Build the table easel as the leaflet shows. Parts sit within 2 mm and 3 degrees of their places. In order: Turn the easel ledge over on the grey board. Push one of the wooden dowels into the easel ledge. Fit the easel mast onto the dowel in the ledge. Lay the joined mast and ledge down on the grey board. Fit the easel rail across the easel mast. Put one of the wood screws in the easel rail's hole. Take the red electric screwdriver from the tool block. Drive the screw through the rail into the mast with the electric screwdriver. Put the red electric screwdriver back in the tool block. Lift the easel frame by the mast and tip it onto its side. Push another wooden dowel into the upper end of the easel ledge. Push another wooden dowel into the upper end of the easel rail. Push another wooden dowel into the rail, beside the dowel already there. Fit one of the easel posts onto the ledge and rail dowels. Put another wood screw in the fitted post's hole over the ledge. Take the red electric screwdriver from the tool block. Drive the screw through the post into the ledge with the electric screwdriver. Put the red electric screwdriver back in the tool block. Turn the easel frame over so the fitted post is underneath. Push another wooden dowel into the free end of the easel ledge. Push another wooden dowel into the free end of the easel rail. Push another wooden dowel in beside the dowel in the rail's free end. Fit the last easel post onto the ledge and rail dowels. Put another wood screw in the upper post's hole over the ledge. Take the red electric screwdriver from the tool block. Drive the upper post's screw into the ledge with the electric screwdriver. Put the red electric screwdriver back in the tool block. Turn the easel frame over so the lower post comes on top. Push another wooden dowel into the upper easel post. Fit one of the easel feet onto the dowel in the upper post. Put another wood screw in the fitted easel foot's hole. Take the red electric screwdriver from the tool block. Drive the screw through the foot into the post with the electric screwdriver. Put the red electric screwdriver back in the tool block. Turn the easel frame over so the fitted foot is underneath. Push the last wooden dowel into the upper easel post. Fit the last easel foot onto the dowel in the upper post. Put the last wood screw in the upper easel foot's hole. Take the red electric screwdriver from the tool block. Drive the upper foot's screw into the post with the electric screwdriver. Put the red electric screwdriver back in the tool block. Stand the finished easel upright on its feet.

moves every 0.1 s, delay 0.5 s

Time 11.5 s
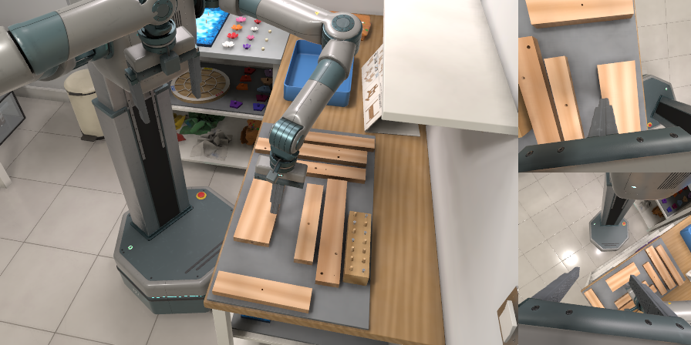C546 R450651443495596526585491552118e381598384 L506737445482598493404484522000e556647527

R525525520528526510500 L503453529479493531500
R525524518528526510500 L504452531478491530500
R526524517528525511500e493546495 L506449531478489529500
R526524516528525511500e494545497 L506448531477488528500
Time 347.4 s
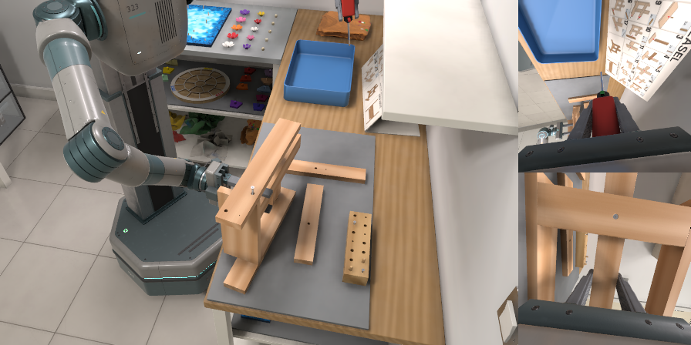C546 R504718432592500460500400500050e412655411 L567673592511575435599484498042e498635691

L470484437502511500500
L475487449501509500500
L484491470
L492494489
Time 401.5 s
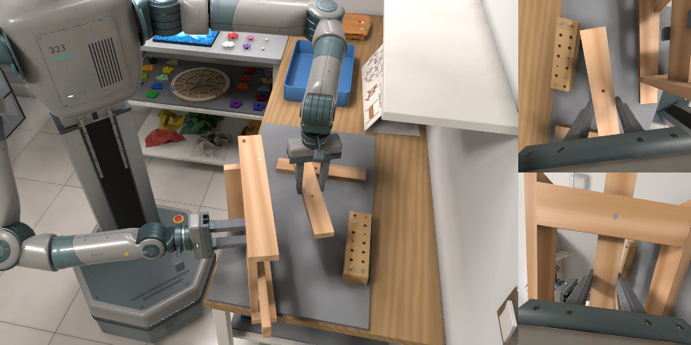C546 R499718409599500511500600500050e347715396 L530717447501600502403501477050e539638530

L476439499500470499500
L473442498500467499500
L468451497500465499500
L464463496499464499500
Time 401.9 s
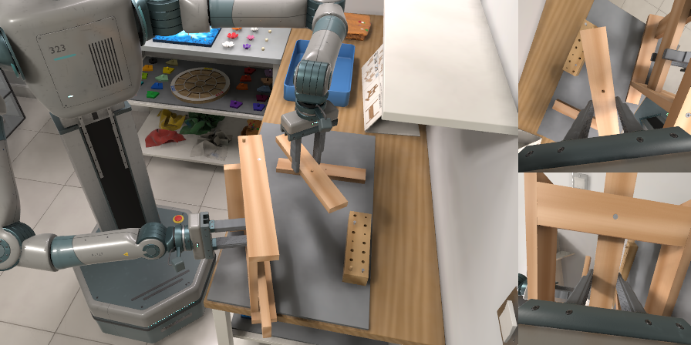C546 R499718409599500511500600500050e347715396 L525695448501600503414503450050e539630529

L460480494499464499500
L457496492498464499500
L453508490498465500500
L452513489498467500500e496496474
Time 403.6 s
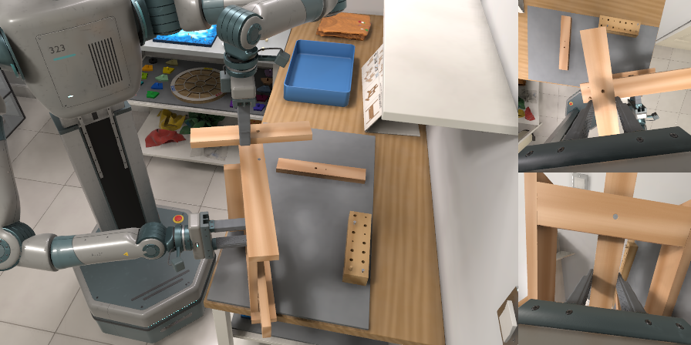C546 R499718409599500511500600500050e347715397 L488669441500600500510500401050e535613510

hold
L496504511
L495510522499500499500
L495516530
L496517530
L497517522
L497515512
L497513505
L497512502
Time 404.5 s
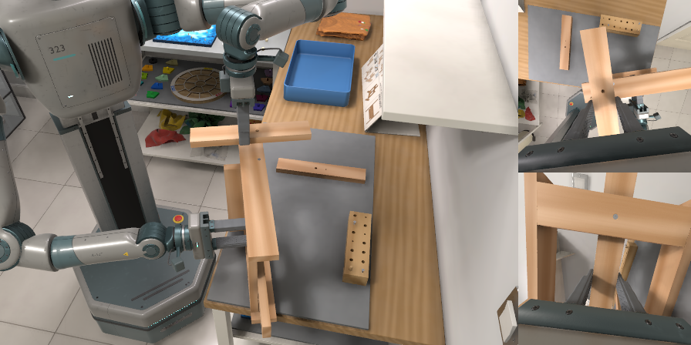C546 R499718409599500511500600500050e347715397 L487671445501600500510500401050e536615514

L498510501
L499509501
L499507500
hold
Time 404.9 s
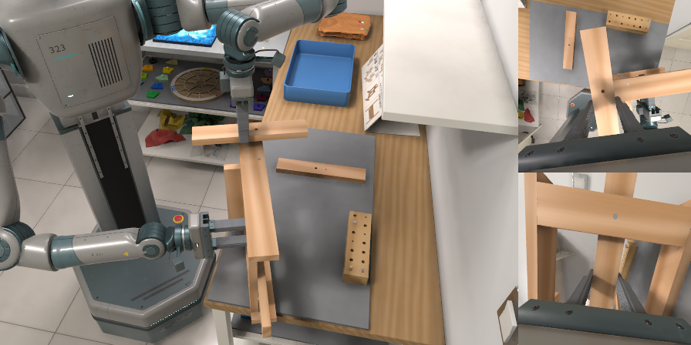C546 R499718409599500511500600500050e347715396 L487678452501600500510499401050e537619519

hold
hold
hold
L498505500
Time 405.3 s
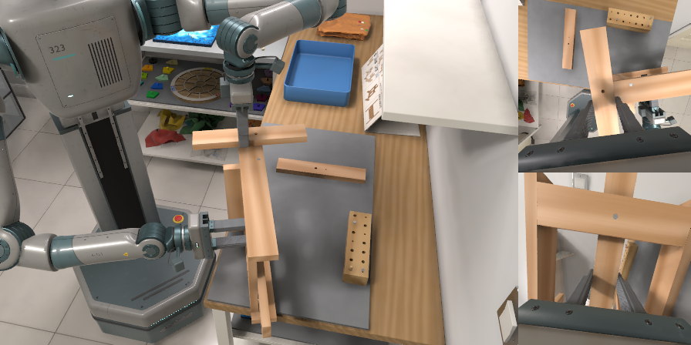C546 R499718409599500511500600500050e347715396 L487681452501600500510499401050e537621519

L498510500
L498513501
L499507501
L499500501e500498500
L499498501
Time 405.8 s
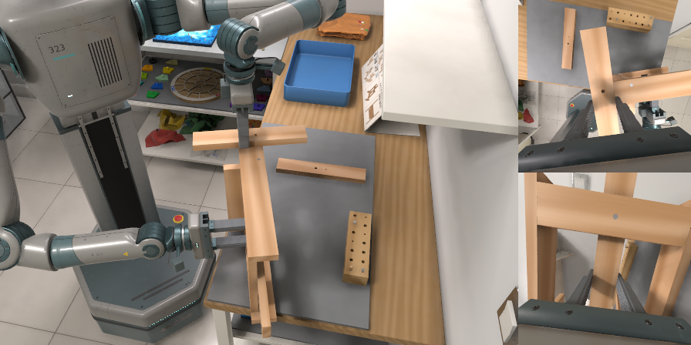C546 R499718409599500511500600500050e347715396 L487681452501600499510499400050e537621519

hold
hold
hold
L498498500500500500516
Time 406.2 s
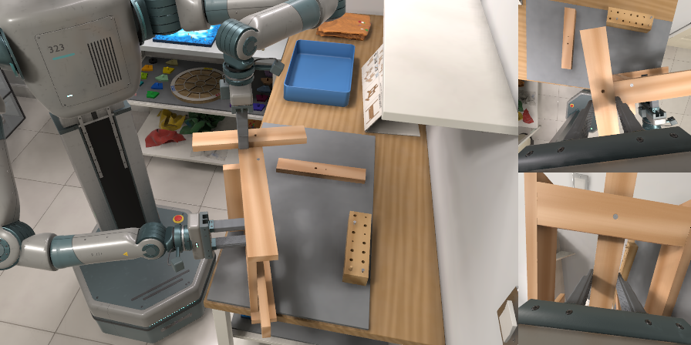C546 R499718409599500511500600500050e347715397 L486682452501600499510499400050e537621519

hold
L498497500
L498495501
L498486501
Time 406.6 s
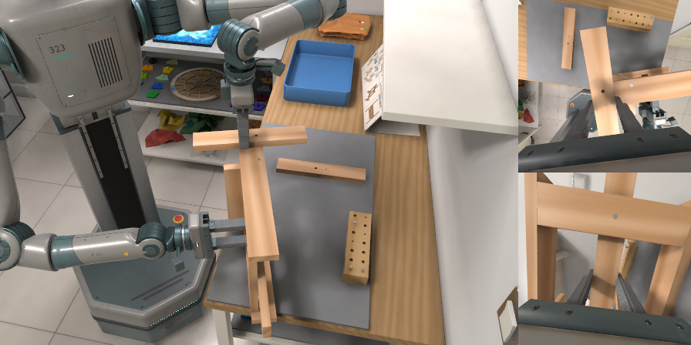C546 R499718409599500511500600500050e347715397 L487682452501600500510500401050e537620519

L501477501500502499500
L516469497502512495500
L533468494506523491500
L550478489509532490500e497489491
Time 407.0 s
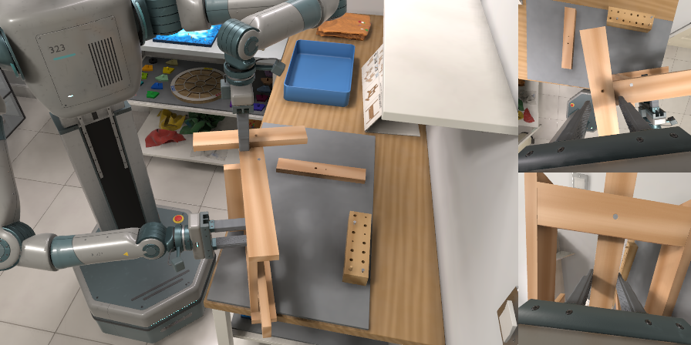C546 R499718409599500511500600500050e347715397 L487681452500600500510500401066e537620519

L559491487510535491500e497489495
L564506486509535493500e499497499
L564516486509535495500e501504500
L562527486508535497500
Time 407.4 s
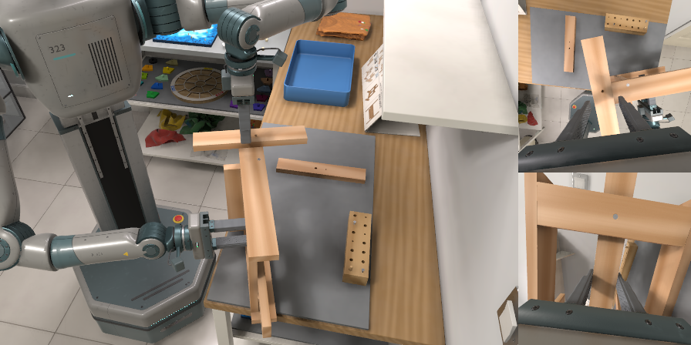C546 R499718409599500511500600500050e347715396 L492673451505600502498502400066e537616518

L559535486507535499500
L555541487506534501500
L551545488505534503500
L547548488504533504500
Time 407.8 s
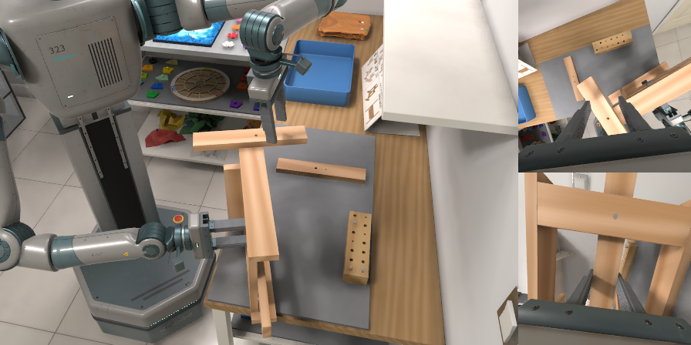C546 R499718409599500511500600500050e347715397 L513672446515598509459514410066e536614518

L544551489503533505500
L542553489502532505500
L539556490501532506500
L537557490499532507500
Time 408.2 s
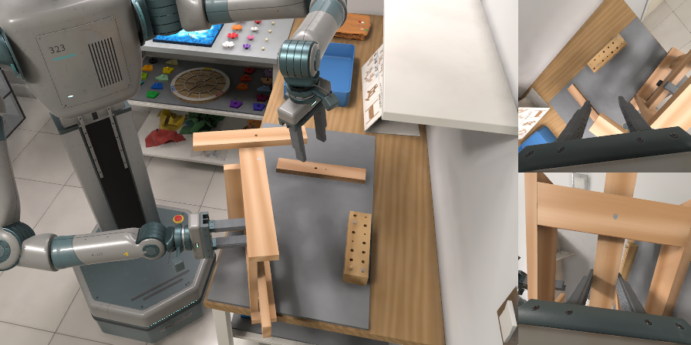C546 R499718409599500511500600500050e347715397 L533685442517598511426520435066e537621518

L534559490498532508500
L530558491496532509500
L524556492496531509500
L515548495496524507500
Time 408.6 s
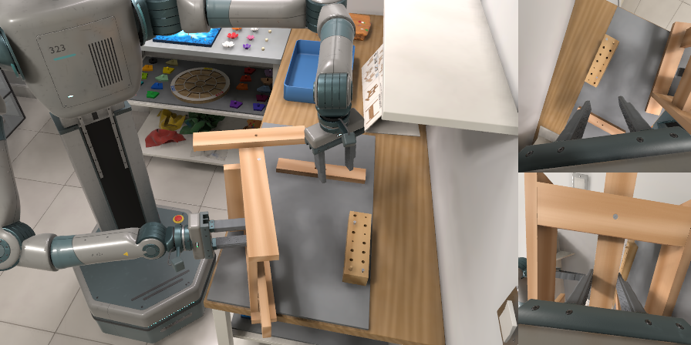C546 R499718409599500511500600500050e347715397 L548703438513599509406515469066e538630517

L507540497497516504500
L501525499
L499511500498503500500
hold
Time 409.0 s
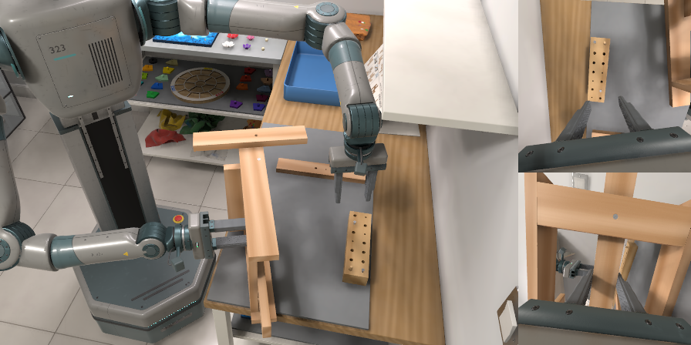C546 R499718409599500511500600500050e347715397 L559723435504600503400504506066e537640515

hold
L498499501500500500500
hold
hold
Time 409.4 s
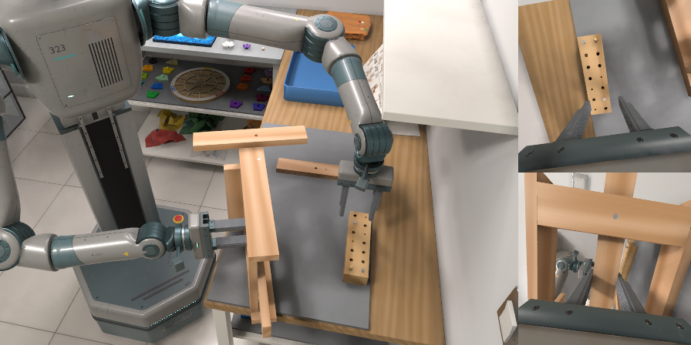C546 R499718409599500511500600500050e347715397 L561734434500600500402500520066e537646513

hold
L499500501500500500460
L499503501500500500460
L499505501500500500460
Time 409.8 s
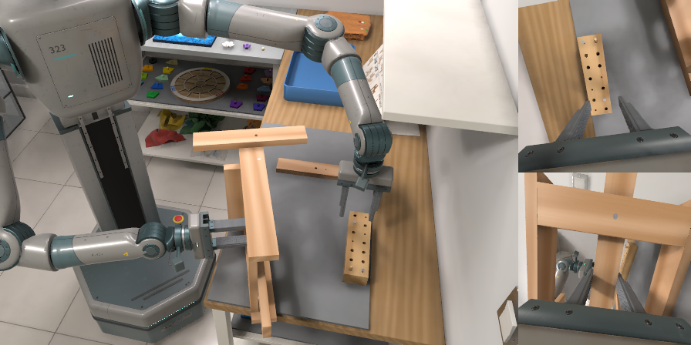C546 R499718409599500511500600500050e347715397 L561734434500600499402500520066e537646514

L498506501500500500485
L498508501
L498510501
L499513501
L499513501
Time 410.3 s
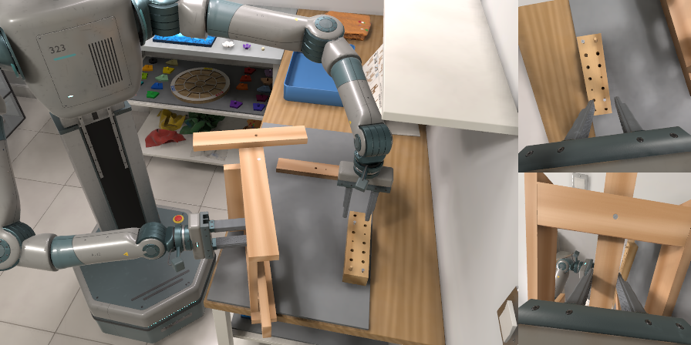C546 R499718409599500511500600500050e347715397 L562735434500600500402500520024e537646513

L499509501
hold
hold
hold
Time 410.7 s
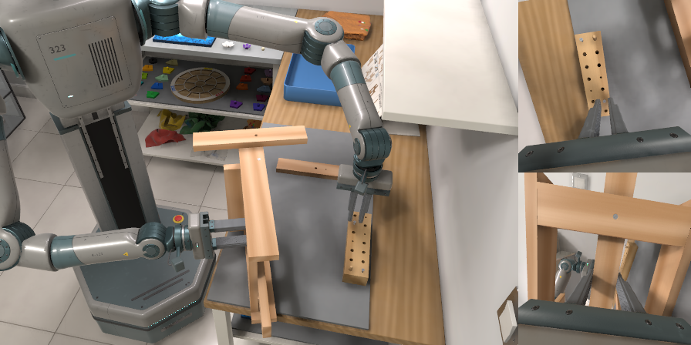C546 R499718409599500511500600500050e347715397 L561739434500600500402500520017e536648513

hold
hold
hold
hold
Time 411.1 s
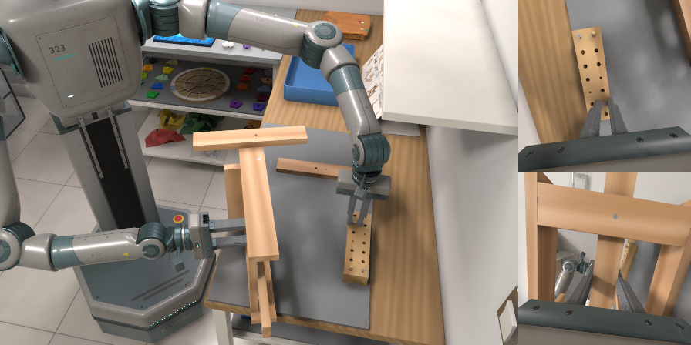C546 R499718409599500511500600500050e347715397 L562742434500600500402500520017e536650512

hold
L499498500500501500482
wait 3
L498488501
L498469501500499500500
L496450502501501497500
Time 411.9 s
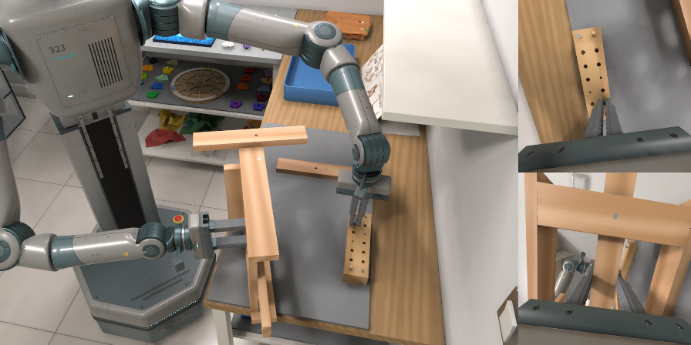C546 R499718409599500511500600500050e347715397 L562742434500600500402500521006e536650512

L493438506503505493500
L487434509504509490500e504467510
L481433512505509489500e504465509
L477434513505509489500
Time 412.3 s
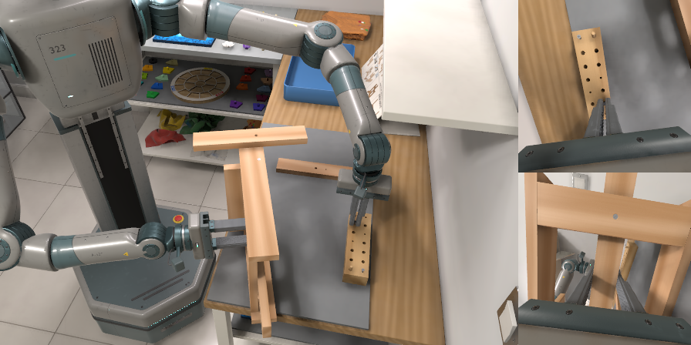C546 R499718409599500511500600500050e347715397 L562739434500600500402500521006e536648513

L473436513505508489500
L470437513504507490500
L467438513504506491500
L464440513503504492500
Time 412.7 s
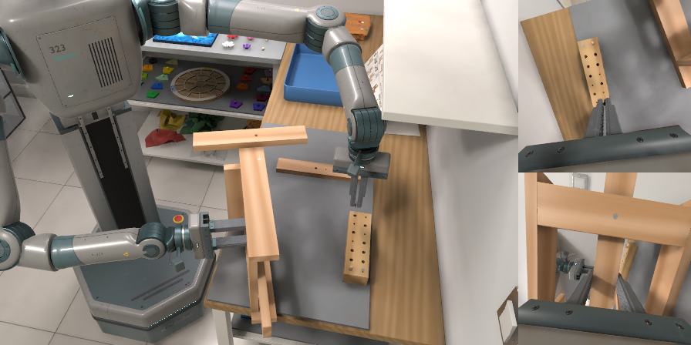C546 R499718409599500511500600500050e347715397 L559718436510599502404509528006e538637518

L461442513503503493500
L457446512502500495500
L452449511501498497500e496473492
L446455510499494500500e494466491
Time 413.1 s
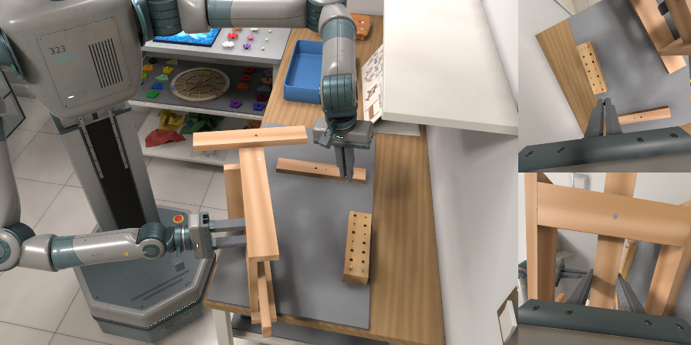C546 R499718409599500511500600500050e347716396 L549696440523597505409519537006e538627522

L440462509497490503500e492464489
L437470510496485507500e491464492
L439477511495482510500e492472495
L443482511495480512500e495480500
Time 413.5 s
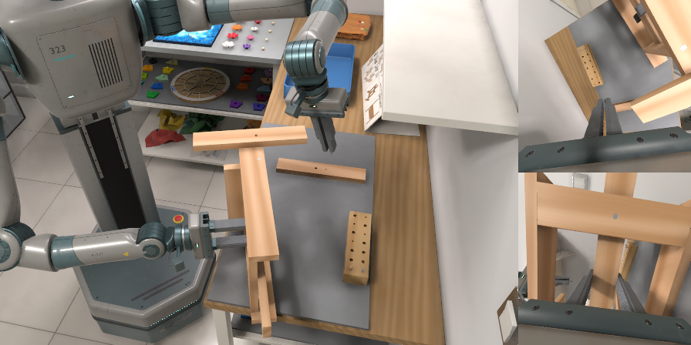C546 R499718409599500511500600500050e347716396 L536677444530595507411525539006e537619522

L447485512494480514500
L452488512494481514500
L459491512495481514500
L468498509496484512500
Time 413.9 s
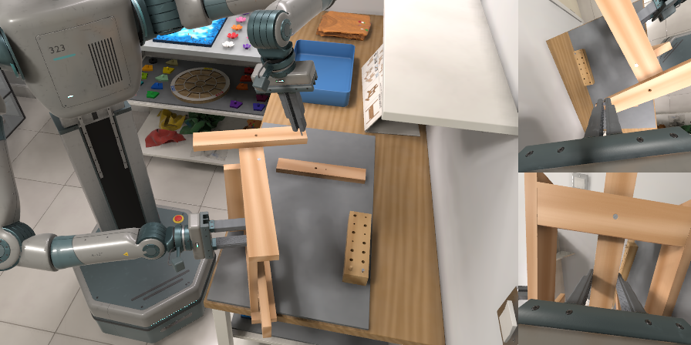C546 R499718409599500511500600500050e347715396 L516666447525597506406523524006e535606520

L479508506497489509500
L489513503498494505500
L495510502499497503500
hold
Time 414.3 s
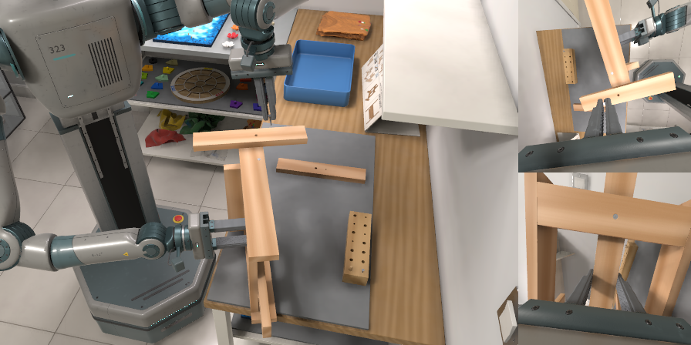C546 R499718409599500511500600500050e347715397 L500662451509600503400509501006e534604523

hold
L497498500
hold
hold
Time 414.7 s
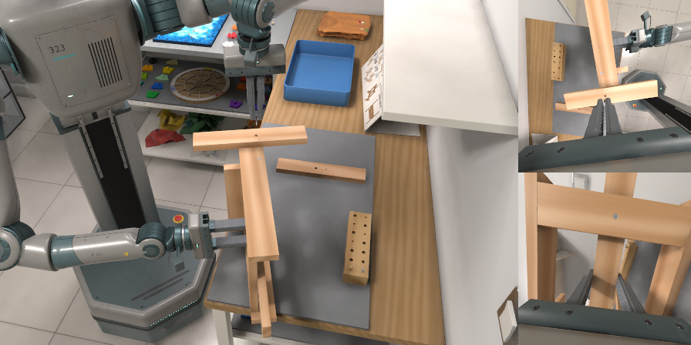C546 R499718409599500511500600500050e347715397 L495665452501600500400501490006e535607526

hold
hold
hold
L498499501
L498500501
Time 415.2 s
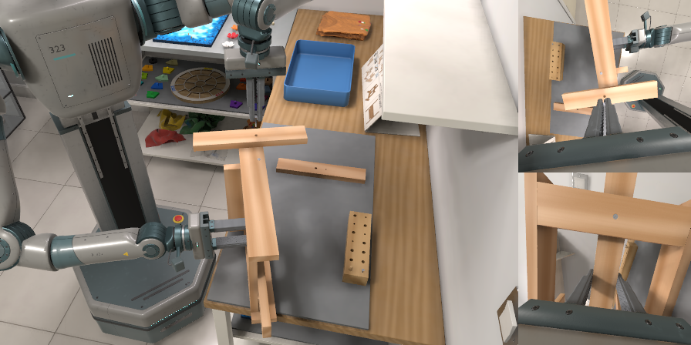C546 R499718409599500511500600500050e347715397 L495666452500600500400500490006e535607526

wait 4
L498504501
L499510500500500499500
L499514500
L499513500499500499500
L498512501
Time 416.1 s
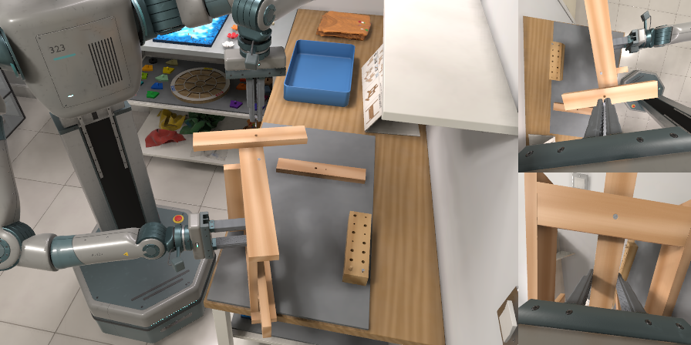C546 R499718409599500511500600500050e347715397 L495666452500600500400500490006e535607526

L498511501
L498511501e500503498
L498512501
L498512501
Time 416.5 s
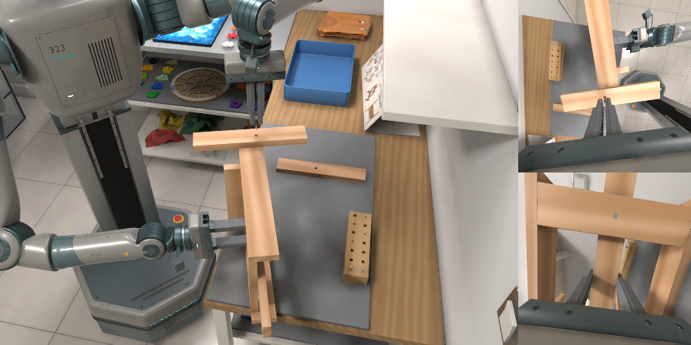C546 R499718409599500511500600500050e347715397 L495669452501600500400501490006e536609526

L498511501
hold
hold
hold
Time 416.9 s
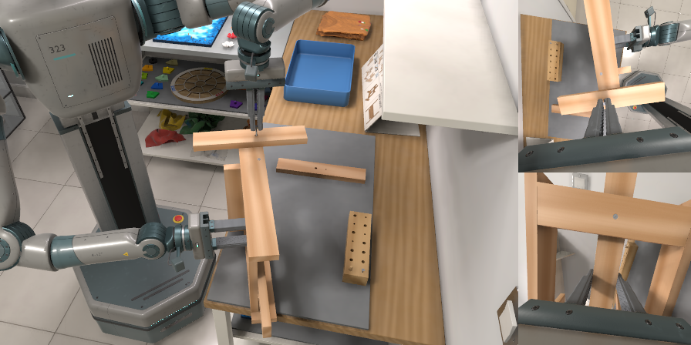C546 R499718409599500511500600500050e347715397 L495674452501600500400501490006e536610526

L499500500500500500540
L499499500500500500540
L499498500500500500540
L498495501500500500521
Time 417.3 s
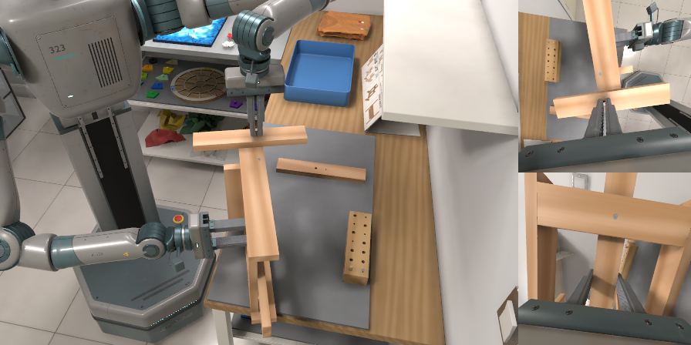C546 R499718409599500511500600500050e347715396 L495677452501600499400501490006e536612526

L497488501
L497479501
L498473500
L498473500
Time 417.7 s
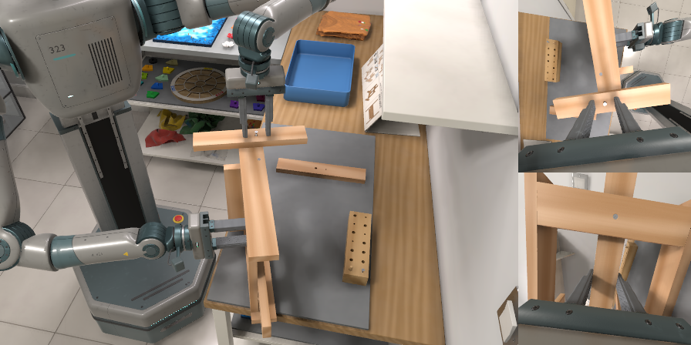C546 R499718409599500511500600500050e347715397 L495677452501600499400501490054e536612526

L498482501
L498490501
hold
hold
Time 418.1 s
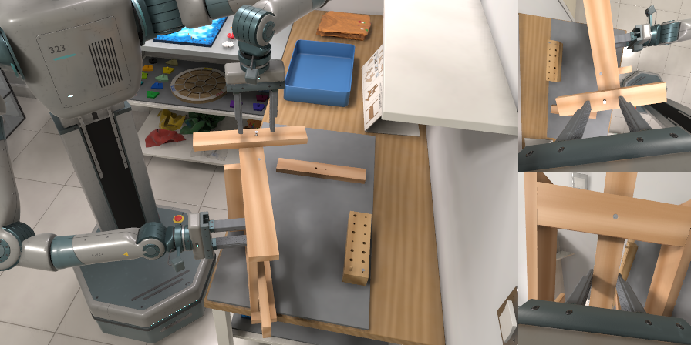C546 R499718409599500511500600500050e347715396 L495672452501600499400500490066e536610526

hold
hold
R498497499
R497497498 B499501501
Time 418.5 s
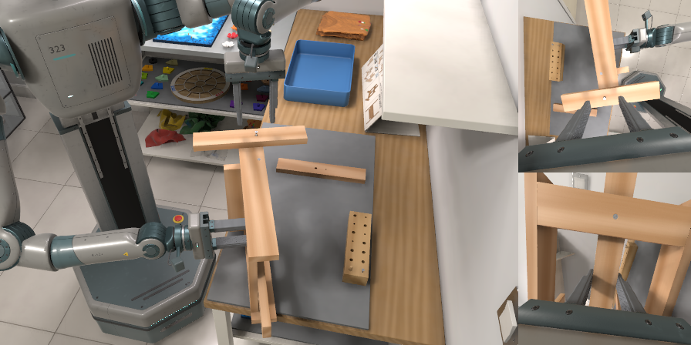C546 R499718409599500511500600500050e347715396 L495668452501600499400500490066e535608526

R495497496 B499503502
R494497494 B498504503
R493497493500501499500 B498505503
R491497491 B497506504
R490497490 B497507505
R489497488500502499500 B497507506
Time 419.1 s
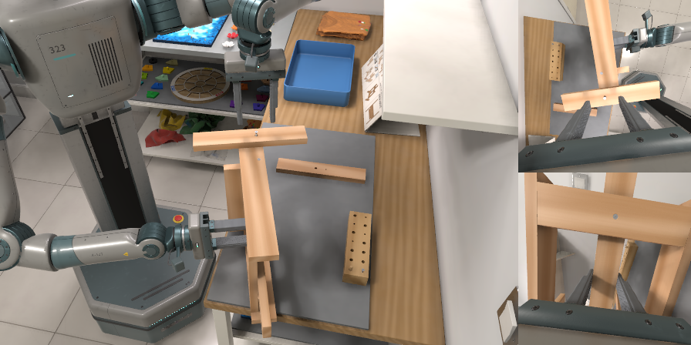C546 R499718409599500512500600500050e347715397 L495668453501600500401501490066e536608527

R488497486 B496508506
R486497484500502499500 B496510507
R485497482500502499500 B495511508
R484497481500502499500 B495511508
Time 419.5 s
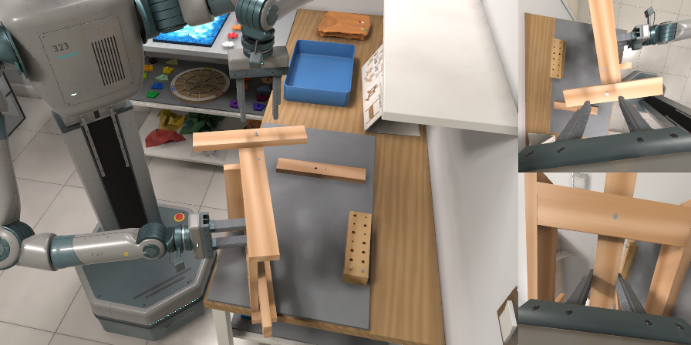C546 R500718409599500512500600500050e347714397 L497668457501600500401501489066e537608531

R483497479500502499500 B494512509
R482497478500503499500 B494513509
R481497477 B494513510
R480497476500503499500 B494514510
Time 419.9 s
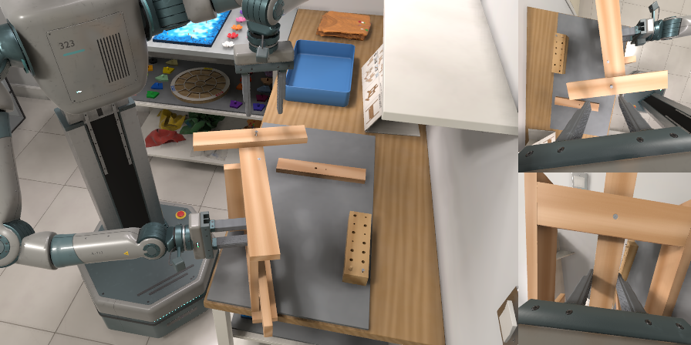C546 R500718409599500512500600500050e348712397 L501668463501600500401501487066e539608538

R479497474500503499500 B494515511
R479497474500503499500 B493515511
R479497473500503499500 B493515511
R478497472500503499500 B493515511
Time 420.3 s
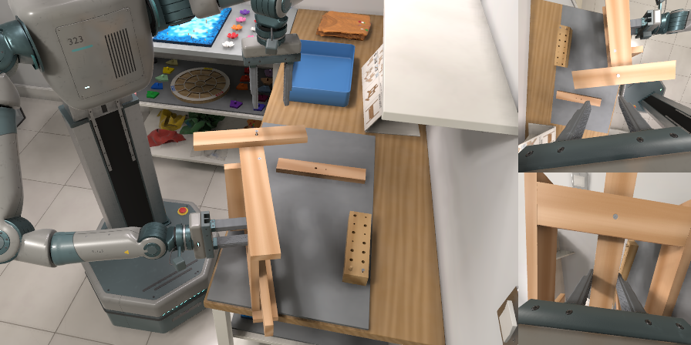C546 R500718410599500512500600500050e348710398 L505668471501600499401500484066e541608547

R478497471500503499500 B493516511
R477497471500503499500e482487489 B493516512
R477497470500503499500e482486489 B493516512
R477497470500503499500e483486489 B493516512
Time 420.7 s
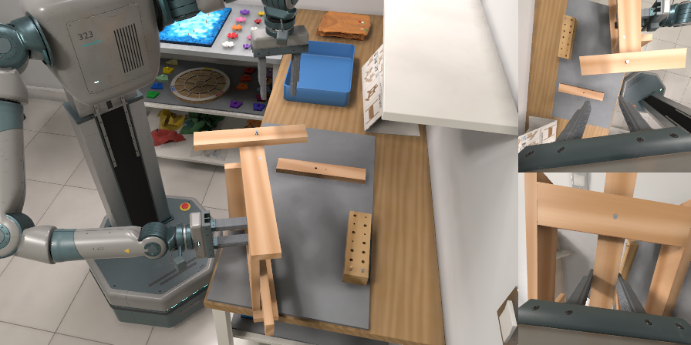C546 R500718410599500513500600500050e349707400 L510668481501600500402500481066e544608559

R477497470500503499500e483487491 B492517512
R477497470500504499500e483488491 B492516512
R478497471e484488492 B493516512
R478497472500504500500e484489493 B493516511
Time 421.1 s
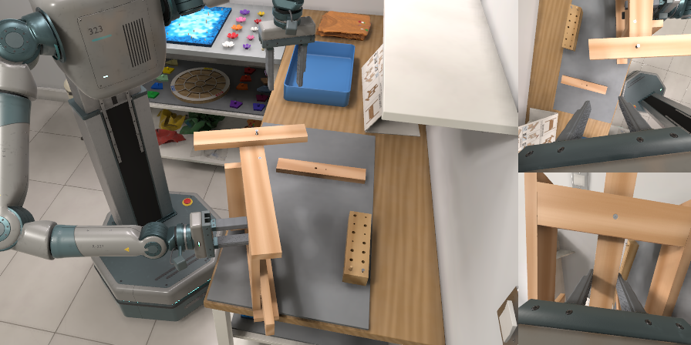C546 R500718410599500513500600500050e349703401 L515668492501600500403500478066e546608571

R479497471e485489494 B493516511
R479497472500503499500e485489494 B493515511
R479497473500503499500e486490495 B494514511
R480497474500504499500e487490495 B494514510
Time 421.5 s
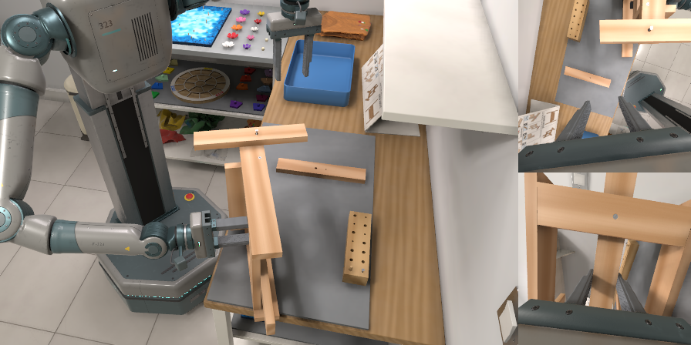C546 R500718410599500513500600500050e351698403 L519668503501600500403500474066e548608583

R481497474e488491495 B494513510
R482497475500503500500e489492496 B494513509
R483497477500503500500e489493497 B494512509
R483497479500503500500e490492497 B495512508
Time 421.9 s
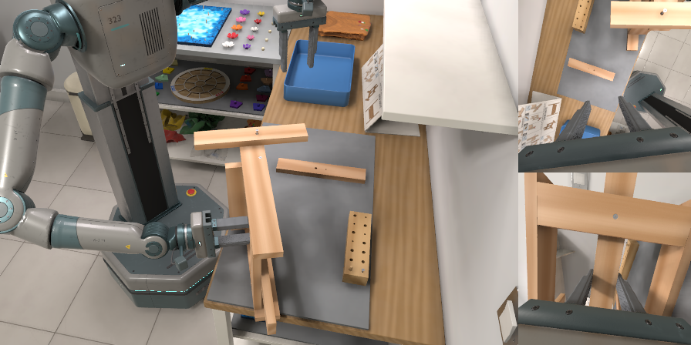C546 R501718411599500513500600500050e352693406 L523668514501600500404501471066e549608594

R484497480 B495511508
R486497482500503500500 B496510507
R487497483 B496508507
R489497485 B496508506
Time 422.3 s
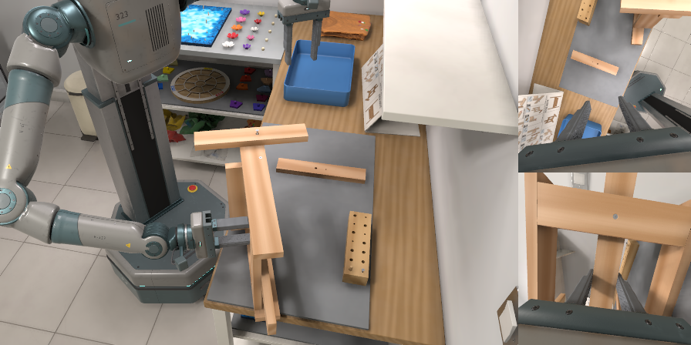C546 R501718410599500513500600500050e353690408 L526668523501600500405501469066e550608604

R490497486500502499500 B497507505
R491497489 B497506504
R492497490500502500500 B498505504
R494497492 B498504503
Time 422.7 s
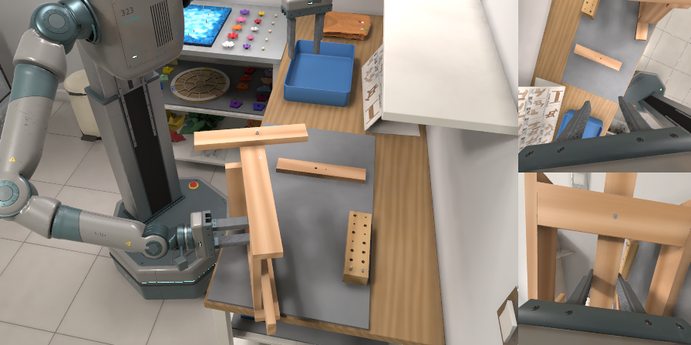C546 R501718410599500513500600500050e355687411 L528668530501600500406501467066e550608612

R495497494 B499503502
hold
R497497498
hold
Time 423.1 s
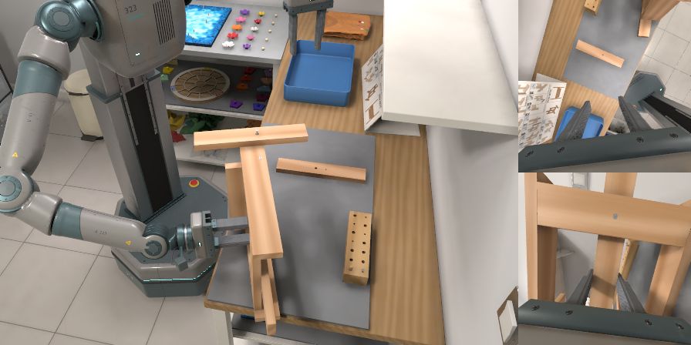C546 R501718410599500513500600500050e355686412 L530668535501600500406501465066e550608617

hold
hold
hold
L508505515497491502500
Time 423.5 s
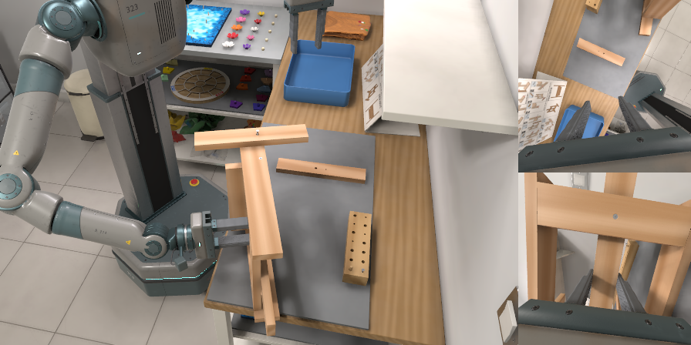C546 R501718410599500513500600500050e356685413 L530668536501600500406501465066e551608618

L517511529494481505500
L525519542491472508500
L527523547490467510500
L528525546490465510500
L528525545490464510500
